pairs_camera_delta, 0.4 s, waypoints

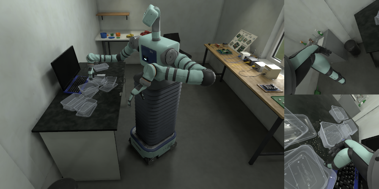R -500 -166 1635, 3 69 72, -19 71 -67, 26, tips 12 20 104, 17 58 105, 3 59 105. L -33 40 949, 0 82 58, 81 -34 48, 81, tips 13 10 103, 18 -89 104, 3 -90 105. Base. Camera 881, 0 -82 -57

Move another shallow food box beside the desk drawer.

R: position x=+0 y=+33 z=+35 rotation rx=+0.1 ry=+0.4 rz=-0.2 grip=+1 thumb thumb_x=+0 thumb_y=+0 thumb_z=+0 index index_x=+0 index_y=+0 index_z=+0 middle middle_x=+0 middle_y=+0 middle_z=+0 | L: position x=+0 y=+0 z=+0 rotation rx=+0.0 ry=+0.0 rz=+0.1 thumb thumb_x=+0 thumb_y=+0 thumb_z=+0 index index_x=+0 index_y=+0 index_z=+0 middle middle_x=+0 middle_y=+0 middle_z=+0 | base forward=+0 left=+0 turn_left=+0.0
